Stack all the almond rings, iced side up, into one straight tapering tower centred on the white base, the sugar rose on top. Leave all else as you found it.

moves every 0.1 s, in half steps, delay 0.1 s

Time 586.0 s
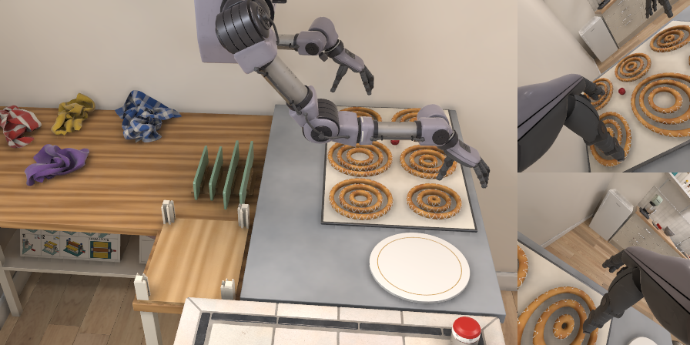C537 R634789628500600500599500489096t515488623i526605624m505606625r484606622l460602603e531728610 L566770726500600500401500511096t515512623i526395624m505394625r484394622l460398603e462726746

hold
R500500498
R502500494500504498500
R503502484498508494500
R506504471495512490500
R507504457493516485500
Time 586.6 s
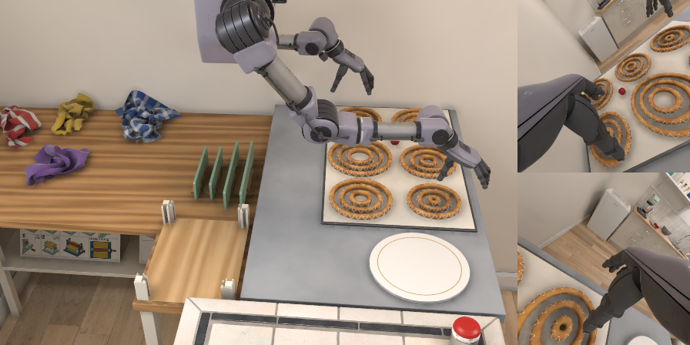C537 R634789625503600499599497485096t515488623i526605624m505606625r484606622l460602603e529729610 L566770726500600500401500511096t515512623i526395624m505394625r484394622l460398603e462726746

R510500445492520481500
R507500439492524477500
R509494431492526471500
R506488427491524465500
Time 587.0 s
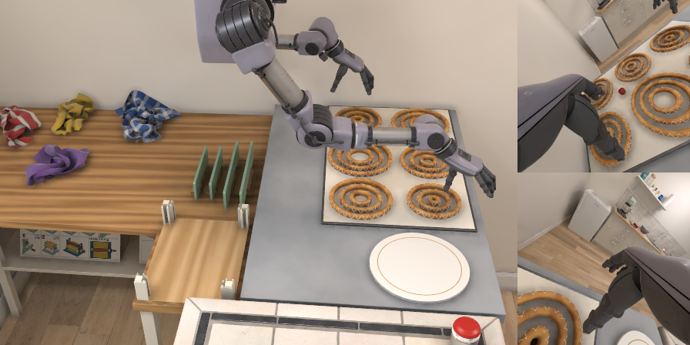C537 R637789613518598492593480470096t515488623i526605624m505606625r484606622l460602603e524732608 L566770726500600500401500511096t515512623i526395624m505394625r484394622l460398603e462726746

R504478421491522459500
R498472420490518455500
R494464426492512454500
R491454431492504450500
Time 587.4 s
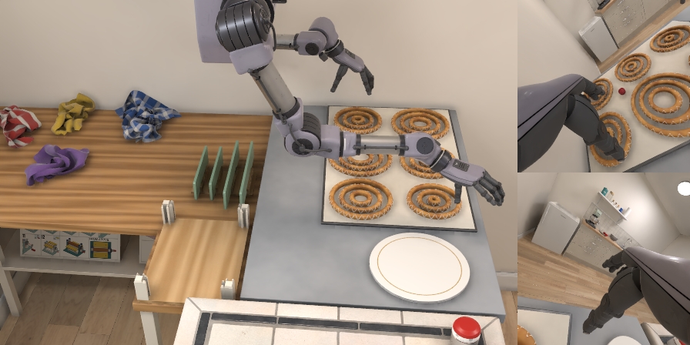C537 R638784598541589482580455459096t515488623i526605624m505606625r484606622l460602603e518735605 L566770726500600500401500511096t515512623i526395624m505394625r484394622l460398603e462726746

R487440441490494449500
R484426453486480449500
R480416470482466453500
R469420486481454463500
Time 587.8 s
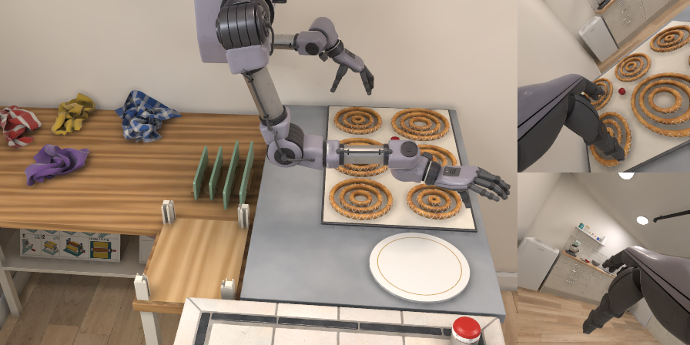C537 R636768584576563481557423470096t515488623i526605624m505606625r484606622l460602603e504740598 L566770726500600500401500511096t515512623i526395624m505394625r484394622l460398603e462726746

R456434503480446477500e443510460
R445456512479446494500e443508466
R431476517479446510500
R423498510480452524500
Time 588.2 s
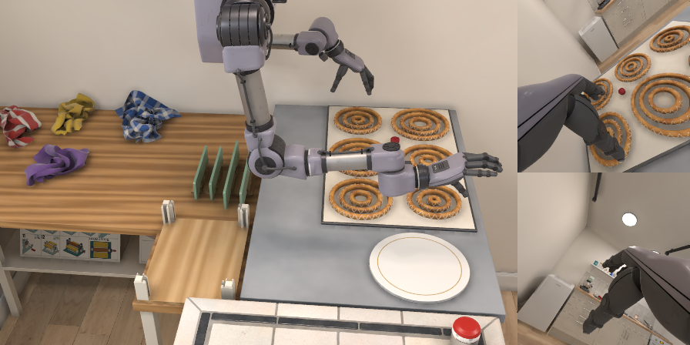C537 R628756585586551503551414500096t515488623i526605624m505606625r484606622l460602603e494742592 L566770726500600500401500511096t515512623i526395624m505394625r484394622l460398603e462726746

R414514499479460536500
R411524485480472546500
R407528469478484554500
R404526453478498556500
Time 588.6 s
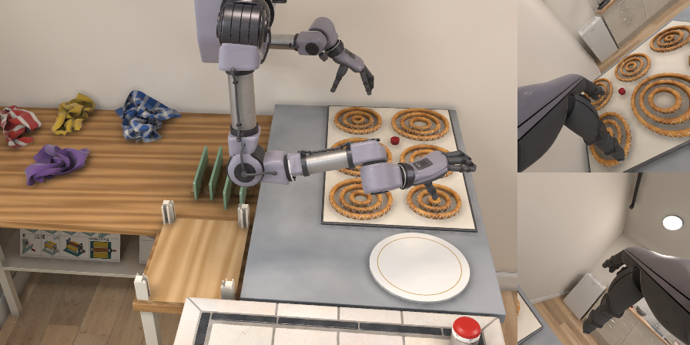C537 R609759586567572517566431530096t515488623i526605624m505606625r484606622l460602603e482742584 L566770726500600500401500511096t515512623i526395624m505394625r484394622l460398603e462726746

R407518441478510552500
R408508433478520548500
R416496430479528542500
R420486432479534536500
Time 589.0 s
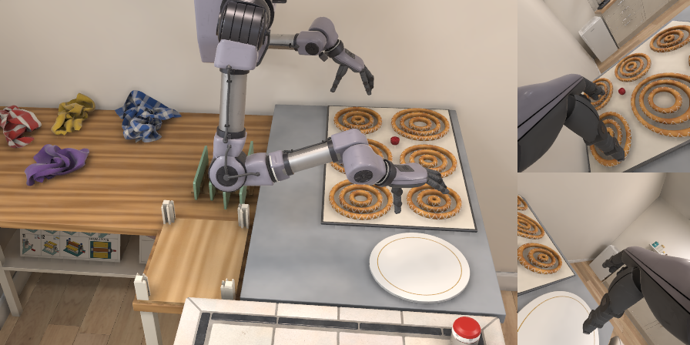C537 R587764573534594500589468534096t515488623i526605624m505606625r484606622l460602603e471739576 L566770726500600500401500511096t515512623i526395624m505394625r484394622l460398603e462726746

R427480436480536530500
R433474441482536523500
R444472446483534517500
R455472457485530511500
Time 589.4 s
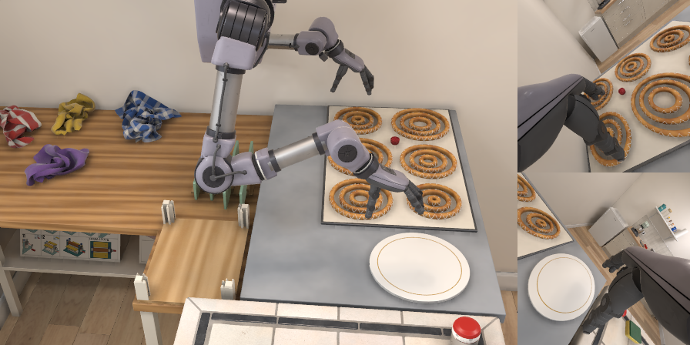C537 R569760558509598481599493511096t515488623i526605624m505606625r484606622l460602603e464736570 L566770726500600500401500511096t515512623i526395624m505394625r484394622l460398603e462726746

R461476467487526509500
R470480476490520505500
R481486483494512502500
R491494491498506502500
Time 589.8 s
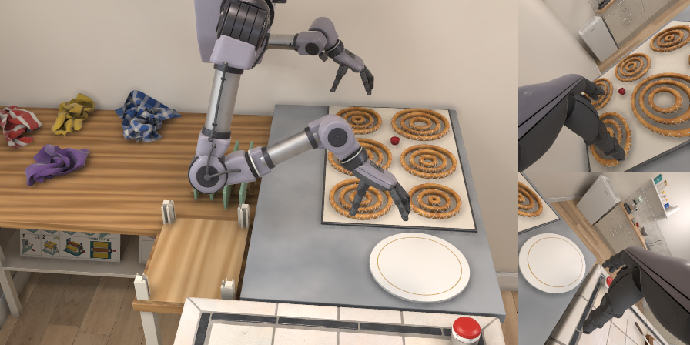C537 R560754550498596471600499490096t515488623i526605624m505606625r484606622l460602603e460734567 L566770726500600500401500511096t515512623i526395624m505394625r484394622l460398603e462726746

hold
hold
hold
hold
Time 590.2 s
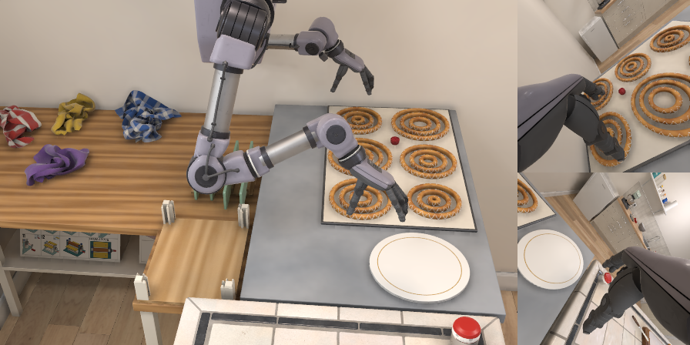C537 R559753549497596471599500489096t515488623i526605624m505606625r484606622l460602603e460734567 L566770726500600500401500511096t515512623i526395624m505394625r484394622l460398603e462726746

hold
Lr501516501l501505502
Lr504544492l506528506
Lr505562465l512557490
Lr503547448l511557461
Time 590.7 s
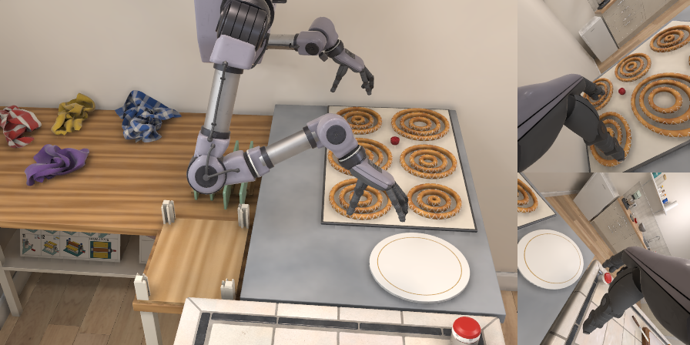C537 R559753549497596471599500489096t515488623i526605624m505606625r484606622l460602603e460734567 L566770726500600500401500511096t515512623i526395624m505394625r487426619l464416609e462726746

Lr501521457l506533454
Lr500504480l501507470
Lr500501493l499499489
Lr500500496l500500495
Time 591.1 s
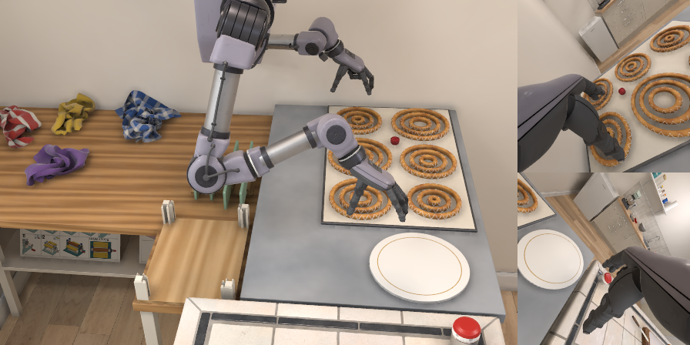C537 R559753549497596471599500489096t515488623i526605624m505606625r484606622l460602603e460734567 L566770726500600500401500511096t515512623i526395624m505394625r489461569l473462563e462726746

Lr500499497 B499499496
B496495488
B492491477
B488487466
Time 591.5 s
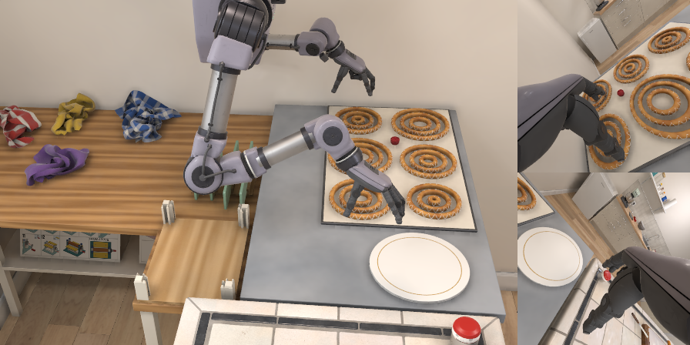C537 R554753545496596471599500485096t515488623i526605624m505606625r484606622l460602603e456734566 L567770722500600500401500515096t515512623i526395624m505394625r489460566l473463560e464726745

B485484457
B482481448
B480479441
B478477435
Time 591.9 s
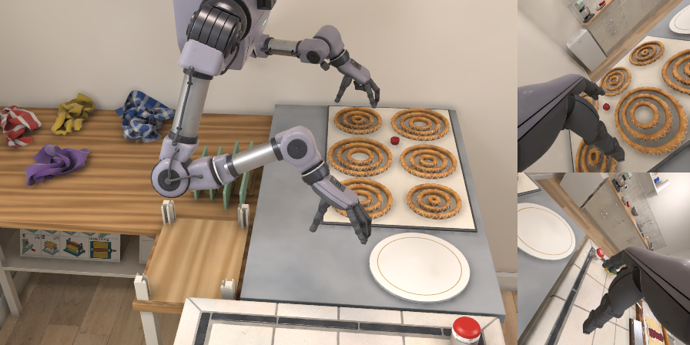C537 R532753530492596472596500473096t515488623i526605624m505606625r484606622l460602603e440734564 L567770704500600500404500527096t515512623i526395624m505394625r489460566l473463560e467726741

B475475428
B473473424
B472472422
B473472422
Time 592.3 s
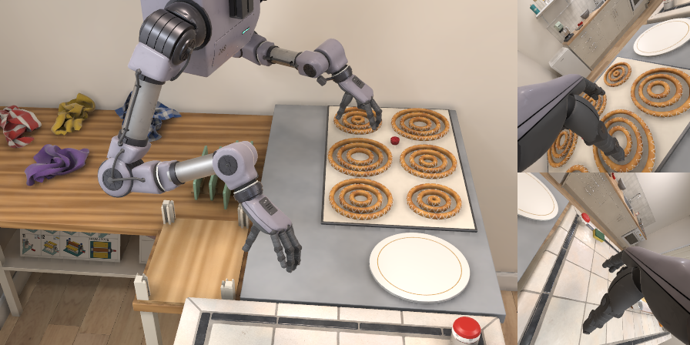C537 R491753513486596474588500452096t515488623i526605624m505606625r484606622l460602603e410734565 L564770675500600500412500548096t515512623i526395624m505394625r489460566l473463560e474726733

B472472420
B472473421
B474474425
B475475429
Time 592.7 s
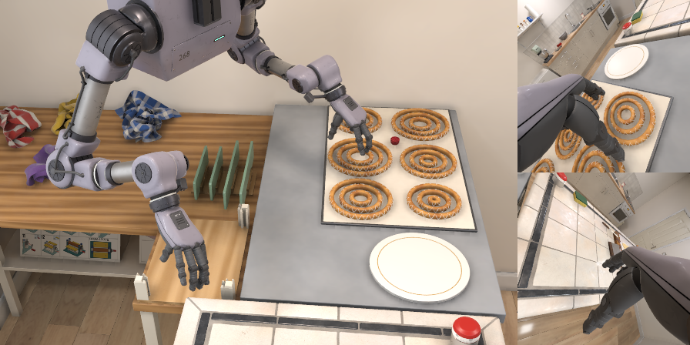C537 R443753504481596479574500433096t515488623i526605624m505606625r484606622l460602603e377734574 L553770644500600500426500567096t515512623i526395624m505394625r489460566l473463560e479726722

B478477436
B480479442
B483481449
B486485459
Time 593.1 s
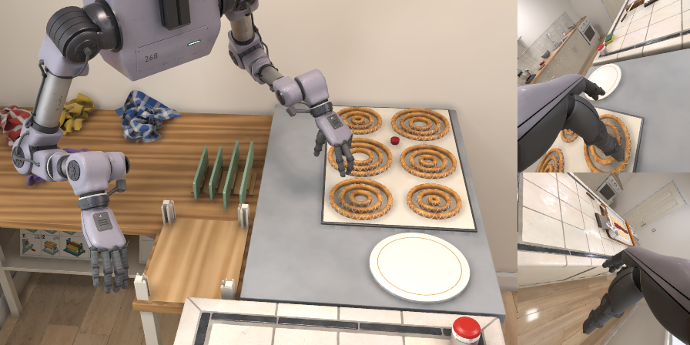C537 R401753506477596483559500419096t515488623i526605624m505606625r484606622l460602603e347734591 L537770620500600500441500581096t515512623i526395624m505394625r489460566l473463560e482726710

B489489468
B493492479
B497495488
hold
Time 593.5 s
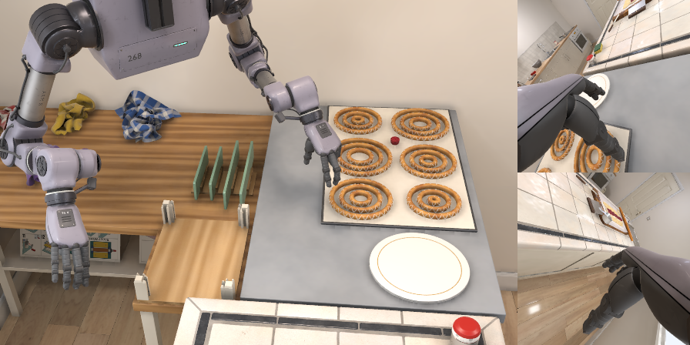C537 R387753509475596485553500415096t515488623i526605624m505606625r484606622l460602603e340734597 L531770613500600500447500585096t515512623i526395624m505394625r489460566l473463560e482726707

hold
hold
hold
hold
L509502507500496500500t500497501i500503501m500503500
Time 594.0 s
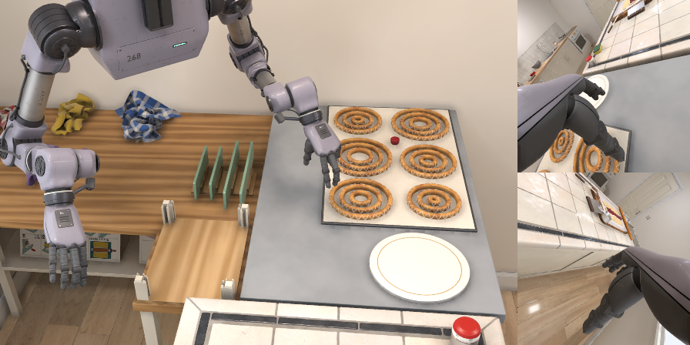C537 R387753509475596485553500415096t515488623i526605624m505606625r484606622l460602603e340734597 L531770613500600500447500585096t515512623i526395624m505394625r489460566l473463560e482726707

L519506517500492500500t500493501i499507501m500507500
L539512531500486500500t500490501i499510501m500510500
L554520544500478500500t500489501i499510500m500511500
L566524555500472500500t500490500i499509500m500511500
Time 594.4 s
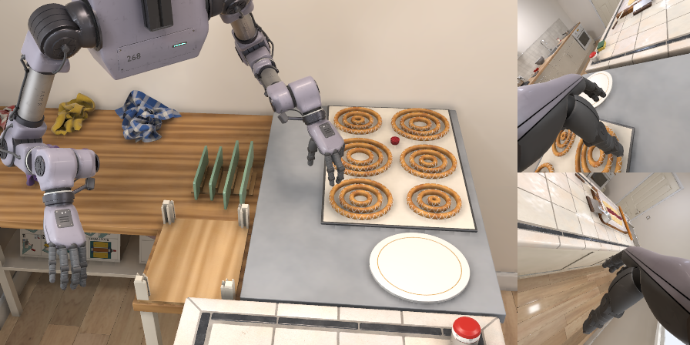C537 R387753509475596485553500415096t515488623i526605624m505606625r484606622l460602603e340734597 L535771616500600500442500582089t515505624i525402626m505400625r489460566l473463560e489721712

L571526561500470500500t500490500i499510500m500511500
L575526566500470498500t500489500i499510500m500511500
L574526568500468498500t500489500i499510500m500511500
L570528569500468500500t500489500i499510500m500511500
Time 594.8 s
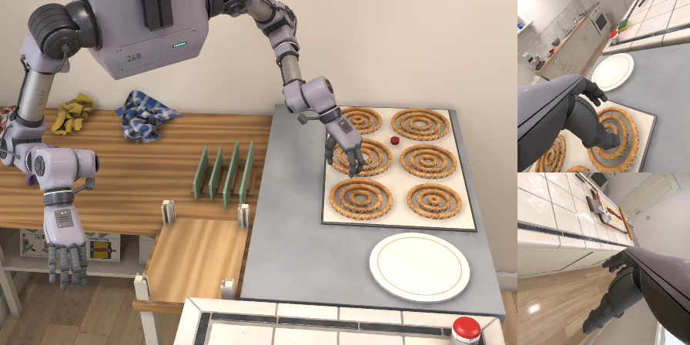C537 R387753509475596485553500415096t515488623i526605624m505606625r484606622l460602603e340734597 L553778631500600500424500565060t515491625i524416626m505416625r489460566l473463560e511699721

L568528571500468500500t500490500i499511500m500511500
L566526573500468500500t500491500i499511500m500511500
L562526575500468500500t500490500m500511500
L562528579500466500500t500491500i499506500m500505500
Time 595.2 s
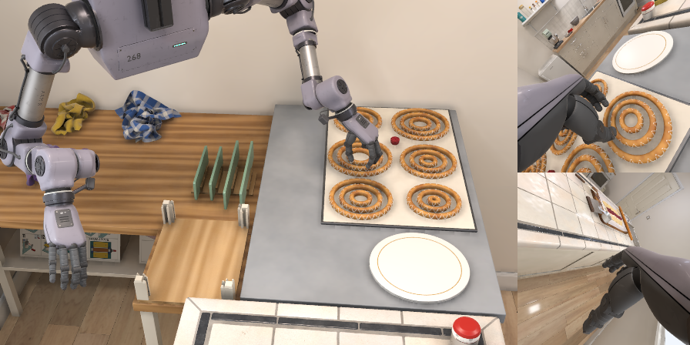C537 R387753509475596485553500415096t515488623i526605624m505606625r484606622l460602603e340734597 L567784647500600500411499545034t515479625i523430626m505430625r489460566l473463560e521688721

L558526580500468498500t500496500i500505500m500504500
L557528582500466498500i500502500m500501500
L555526584500468500500t500494499i500505499m500505499r500500499l500500499
L549526582500468500500t500498500i500501500m500501500r500500499l500499500
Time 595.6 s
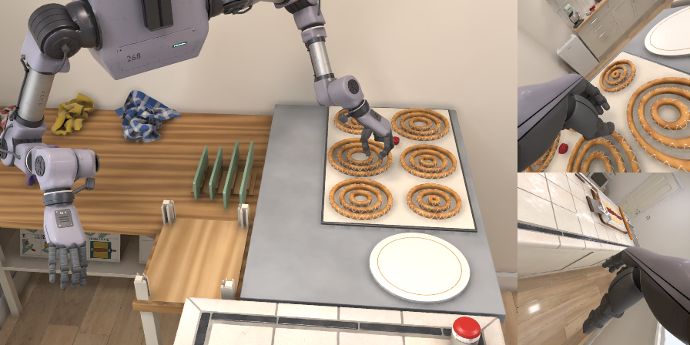C537 R387753509475596485553500415096t515488623i526605624m505606625r484606622l460602603e340734597 L579789663500600500403500525023t515473625i522435626m505435625r489460566l473463560e522687721

L551526586502468500500r500500501
L547528587502468500500i500499500r500500501
L545528585500470498500m500499500
L536528575500474498500l500501500
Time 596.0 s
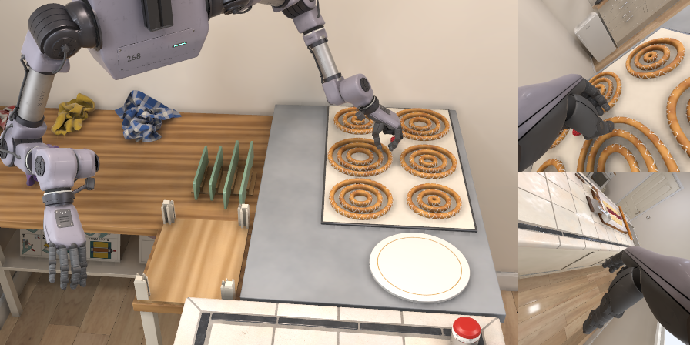C537 R387753509475596485553500415096t515488623i526605624m505606625r484606622l460602603e340734597 L590795681499600500400499502020t515471625i522436626m505436625r489460566l473462560e520690720

L527526558502480500500
L519524535502486500500
L509518513
L502512504
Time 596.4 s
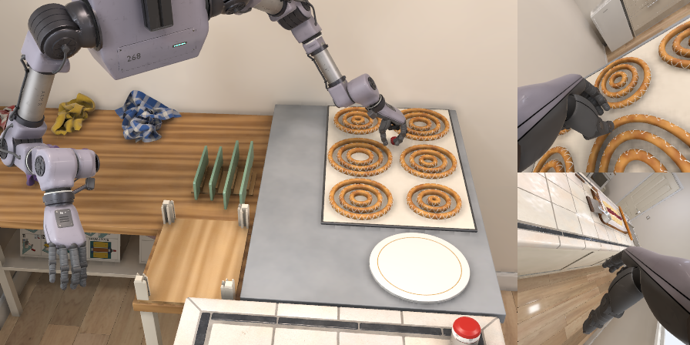C537 R387753509475596485553500415096t515488623i526605624m505606625r484606622l460602603e340734597 L596801694499600500401499485020t515471625i522436625m505436625r489460566l473463560e516700717

hold
hold
hold
L498510502
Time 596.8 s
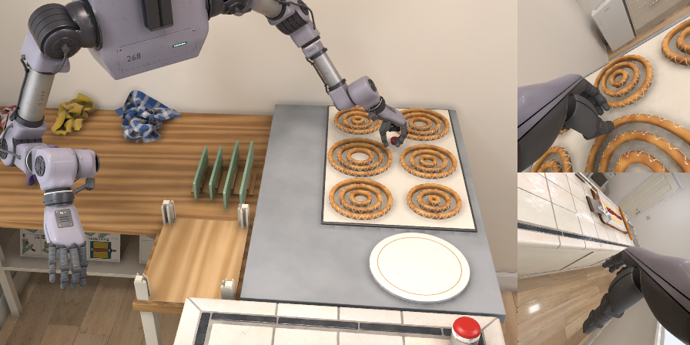C537 R387753509475596485553500415096t515488623i526605624m505606625r484606622l460602603e340734597 L597802694500600500401500485020t515471625i522436625m505436625r489460566l473463560e516700717

L498522504
L498530502
L500532502500500498500
L500528500
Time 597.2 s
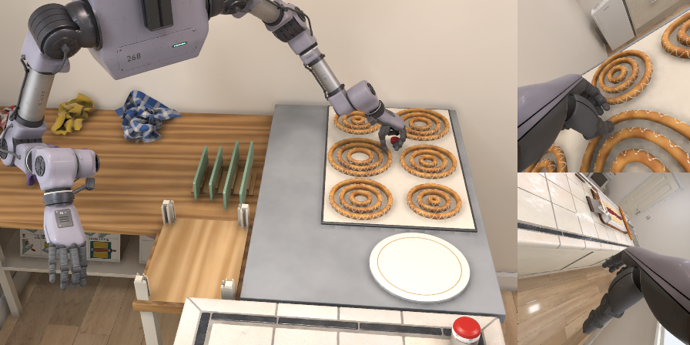C537 R387753509475596485553500415096t515488623i526605624m505606625r484606622l460602603e340734597 L596808695500600500401500486020t515471625i522436625m505436625r489460566l473463560e513707713

L500524500t500497500i500502500m500502500
L500516500t500496499i500501500m500501500r500500499
Lt501491498i500504499m500504499r500500498l500499499
Lt502484495i499507498m500506497r500500497l500500497
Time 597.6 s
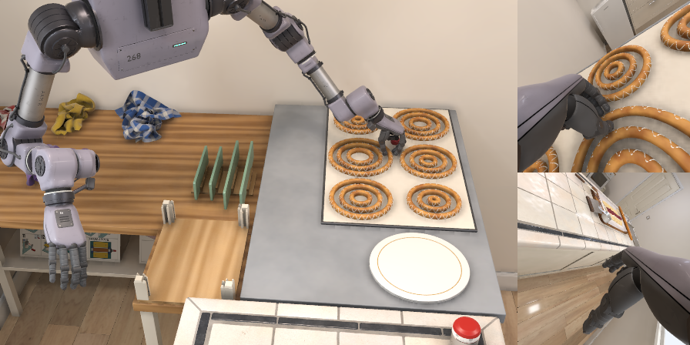C537 R387753509475596485553500415096t515488623i526605624m505606625r484606622l460602603e340734597 L596811695500600500401500486018t515470625i522437625m505437625r489460566l473463560e511711711

L500504500t501486496m500506498r500500497
Lt501485495i499506498m500507497r500500497l500500498
Lt501486495r500500497l500500498
Li499507498r500500497l500500498
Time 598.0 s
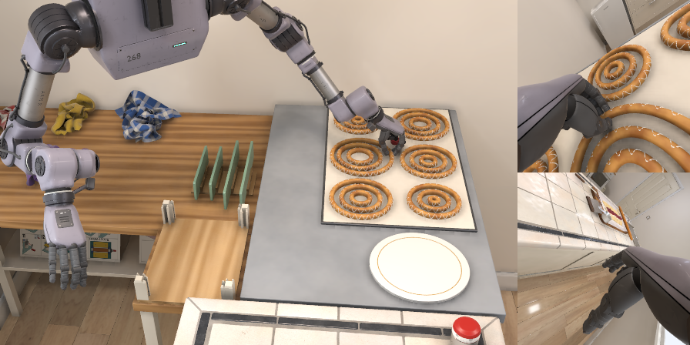C537 R387753509475596485553500415096t515488623i526605624m505606625r484606622l460602603e340734597 L596811695500600500401500486009t515464623i522440624m505440624r489460562l473462557e511711711

Lt502486495m500507497r500500497l500500498
Lr500499497l500500498
hold
L500496500500498502500r500499498l500499498
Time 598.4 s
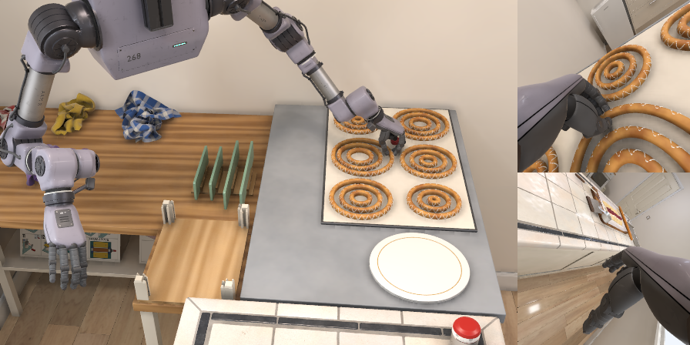C537 R387753509475596485553500415096t515488623i526605624m505606625r484606622l460602603e340734597 L596811695501600500401501486008t515464623i522441624m505440624r488459558l473463554e511711711

L500484502498498506500
L502464498497500510500
L503446492497500516500t502485495r500499499l500499499
L498442476497498518500
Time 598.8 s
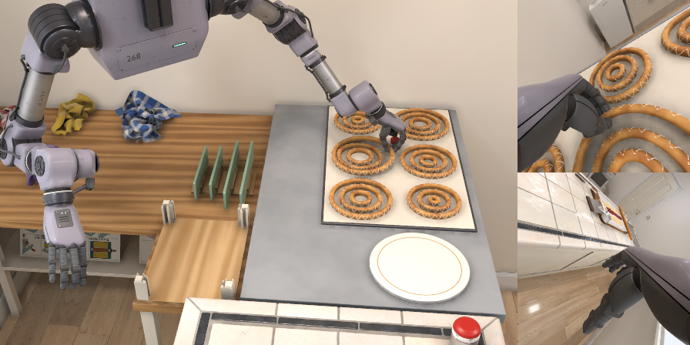C537 R387753509475596485553500415096t515488623i526605624m505606625r484606622l460602603e340734597 L596806695495600499401495485008t515464623i522441624m505440624r488459557l473462552e514706713

L491452457497496516500
L481470435499492512500t502483494m500505498r500499499l500499499
L475486414500490506500
L472496400500488502500
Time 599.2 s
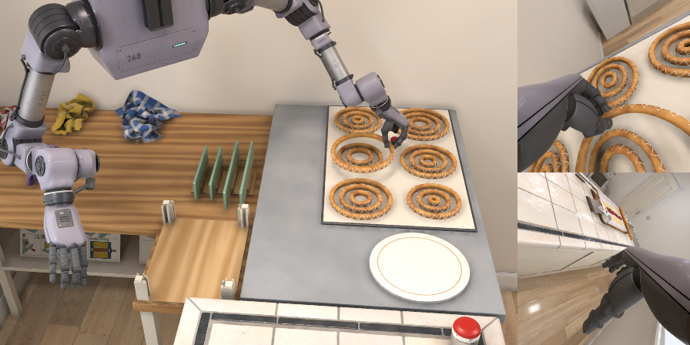C537 R387753509475596485553500415096t515488623i526605624m505606625r484606622l460602603e340734597 L593797681486599497403485480008t515465624i521441624m505441623r488457556l472460551e522695716

L472498394500488502500
L472500396500490502500
L472500396498490500500
L472500396498488500500
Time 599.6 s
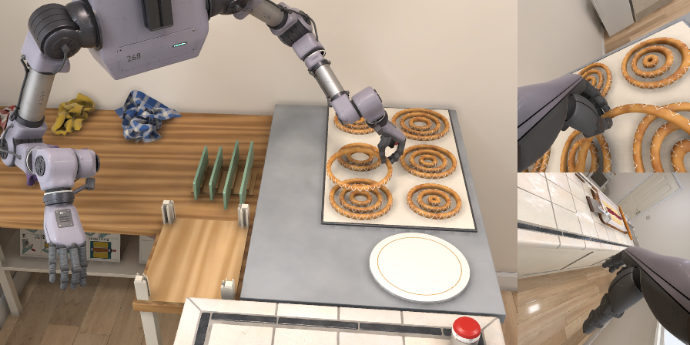C537 R387753509475596485553500415096t515488623i526605624m505606625r484606622l460602603e340734597 L586797658486599495405485471008t515465624i521441624m505441623r488457555l472460551e515712707

L472500396500488500500
L472500394500488500500
L472500394500488502500
L472500398500488502500
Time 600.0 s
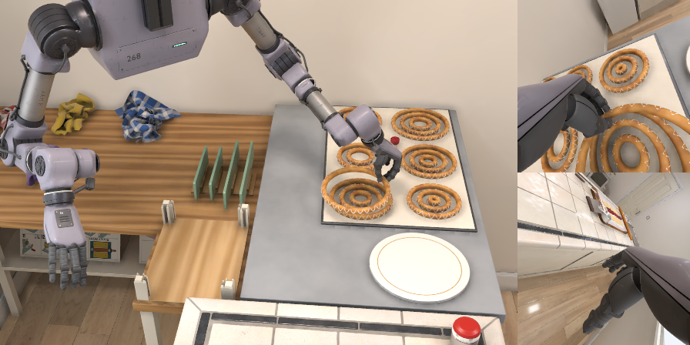C537 R387753509475596484553500415096t515488623i526605624m505606625r484606622l460602603e340734597 L580797635486599494408485463008t515465624i521441624m505441623r488457555l472460551e507729688

L472500396500488500500
L472502396500488500500
L472500396500490500500
L472500400498490500500
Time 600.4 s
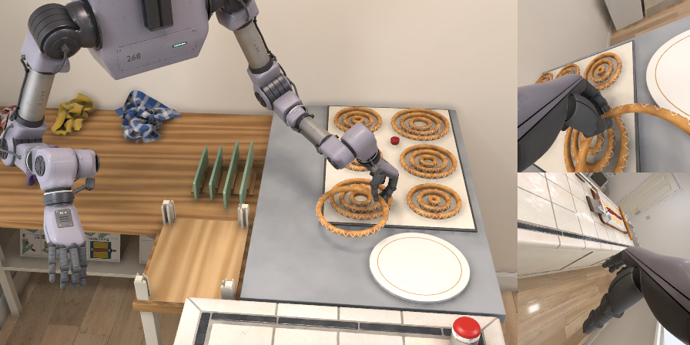C537 R387753509475596484553500415096t515488623i526605624m505606625r484606622l460602603e340734597 L574797616487599493412485456008t515465624i521441624m505441623r488457555l472460551e501737669

L475500408498490502500
L480500427500492502500m500505499
L488498451500494500500
L492500475
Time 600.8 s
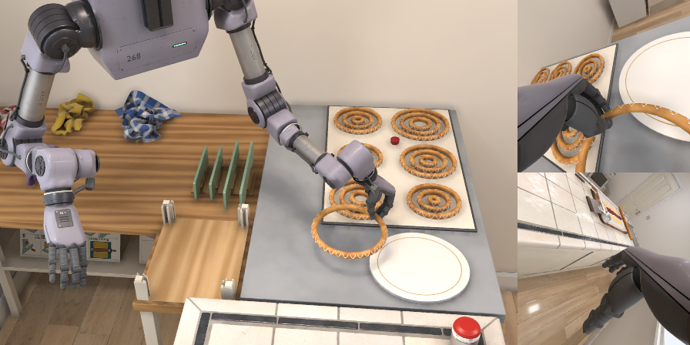C537 R387753509475596485553500415096t515488623i526605624m505606625r484606622l460602603e340734597 L569797597487599492415485450008t515464624i522441624m505441624r488457555l472460551e497739648

L497500490
hold
hold
hold
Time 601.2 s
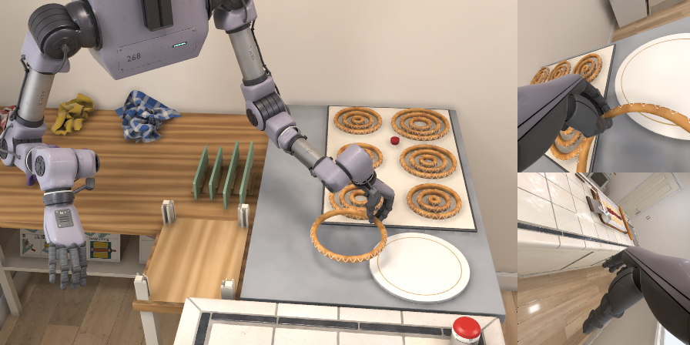C537 R387753509475596485553500415096t515488623i526605624m505606625r484606622l460602603e340734597 L569797595487599492415485449008t515464624i521441624m505441624r488457555l472460551e496739645

B503502500
B511509500
B522518500
B533526500
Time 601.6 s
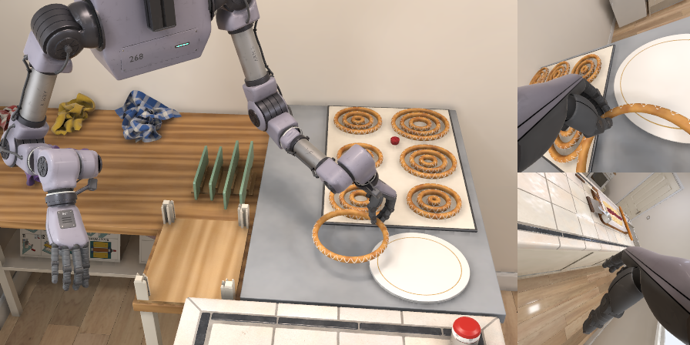C537 R392753507475596485553500415096t515488623i526605624m505606625r484606622l460602603e345734595 L574797594487599492415485449008t515464624i521441624m505441624r488457555l472460551e501739643

B541532500
B545536500
B547538500
B546537500
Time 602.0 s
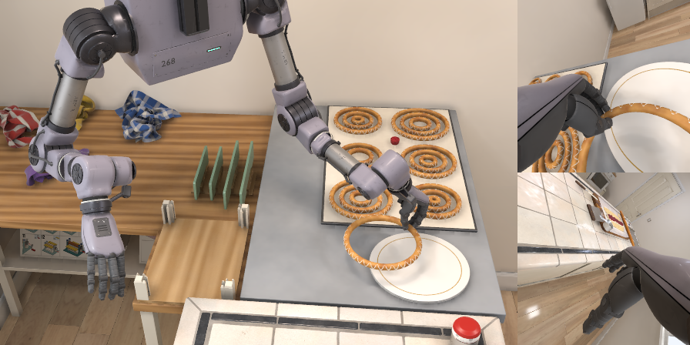C537 R415753499475596485553500415096t515488623i526605624m505606625r484606622l460602603e368734587 L597797585487599492415485449008t515464624i521441624m505441624r488457555l472460551e524739635

B540532500
B532525500
B523518500
B511509500
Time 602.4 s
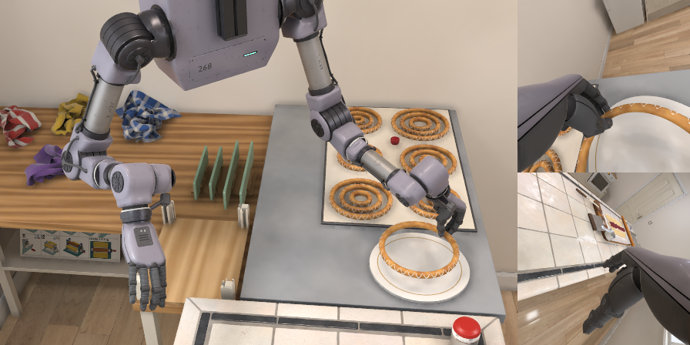C537 R434753492475596485553500415096t515488623i526605624m505606625r484606622l460602603e386734580 L616797578487599492415485449008t515464624i522441624m505441624r488457555l472460551e542739628

hold
hold
hold
hold
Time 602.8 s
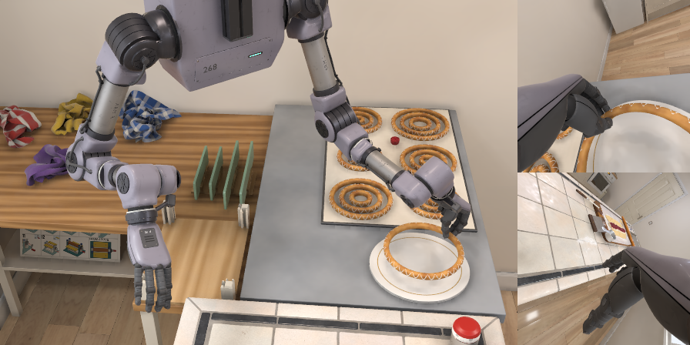C537 R434753492475596485552500415096t515488623i526605624m505606625r484606622l460602603e387734580 L615797579487599492415485449008t515464624i522441624m505441624r488457555l472460551e543739628

hold
hold
L500506500500500502500
L500514500500500504500
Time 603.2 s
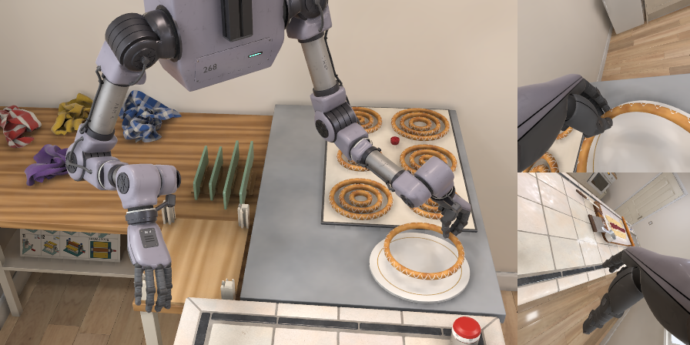C537 R434753492475596485553500415096t515488623i526605624m505606625r484606622l460602603e387734580 L615797578487599492415485449008t515464624i522441624m505441624r488457555l472460551e543739628

L502528502498500506500
L502536502499500508500
L502536502
L502528500500500504500
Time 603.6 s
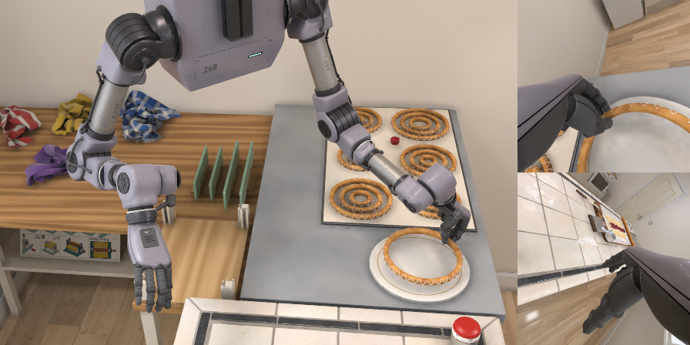C537 R434753492475596485553500415096t515488623i526605624m505606625r484606622l460602603e387734580 L616804579482598492416481449008t515464624i522441624m505441624r488457555l472460551e544738627

L498520500504500496500
L498514498507500487500
L494512498507500483500
L496508498507500481500
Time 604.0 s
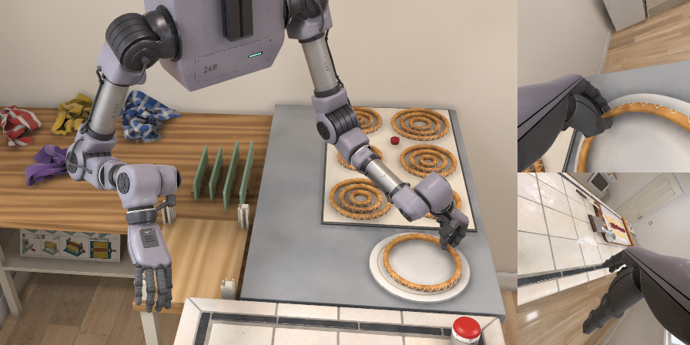C537 R434753492475596485553500415096t515488623i526605624m505606625r484606622l460602603e387734580 L616808579489599496415489449008t515464624i522441624m505441624r488457555l472460551e542739624

L496508500507500481500
L498508498505500486500t501487495i500505498m500503499
L498506500503500492500t500496499i500502500m500501500
Lt500501501i500501500m500500499
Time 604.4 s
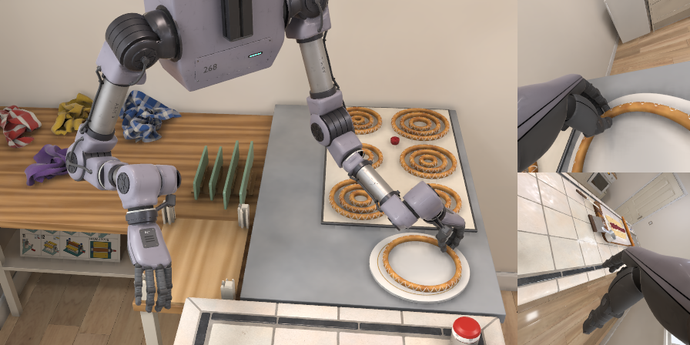C537 R434753492475596485553500415096t515488623i526605624m505606625r484606622l460602603e387734580 L615810579500600500414500449009t515463623i522440625m505439625r488457555l472460551e539739623

Lt500502500i500500499m500500499
Li500500499
L500500500t500501500i500499500m500499500
Lt500503500i500497500m500497500
Lt500504500
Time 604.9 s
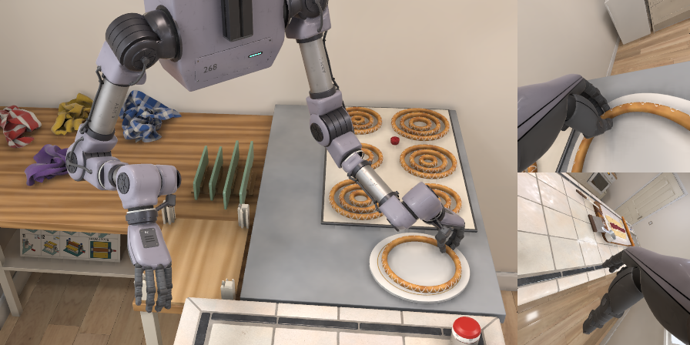C537 R434753492475596485553500415096t515488623i526605624m505606625r484606622l460602603e387734580 L615810579500600500414500449013t515466624i522438625m505438624r488457555l472460551e539739623

Lt500503500i500499500m500499500
Lt500503500m500499500r500502505l500501504
Li500499501m500499501r500501505
Lr500501505l500501504
